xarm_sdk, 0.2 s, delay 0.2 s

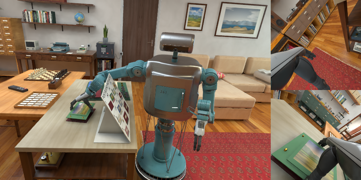R 385 -551 832, 0 0 -100, 19 -98 0, 96, tips 16 -22 117, 21 117 116, 4 115 121. L 368 195 760, -17 0 -99, -99 0 17, 96, tips 15 12 123, 21 -106 124, 4 -106 125. Base. Camera 1284 28 1388, -91 -22 -36, -26 96 6
right.set_servo_cartesian([385.1, -551.3, 831.6, 179.8, 0.0, 10.8])
right.set_gripper_position(850)
right.move_thumb(16.3, -22.2, 117.1)
right.move_index(21.1, 117.1, 116.4)
right.move_middle(4.2, 115.0, 120.7)
left.set_servo_cartesian([368.3, 194.7, 759.6, 170.4, -0.1, -90.0])
left.set_gripper_position(850)
left.move_thumb(15.1, 12.0, 123.1)
left.move_index(21.2, -105.7, 124.2)
left.move_middle(4.1, -106.2, 125.3)
base.move(0.0, 0.0, 0.0)

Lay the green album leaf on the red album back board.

right.set_servo_cartesian([384.5, -551.3, 824.7, 179.8, 0.0, 10.8])
right.move_thumb(14.4, -19.2, 118.1)
right.move_index(21.3, 111.6, 119.0)
right.move_middle(4.6, 109.1, 122.0)
base.move(0.0, 0.1, 0.0)
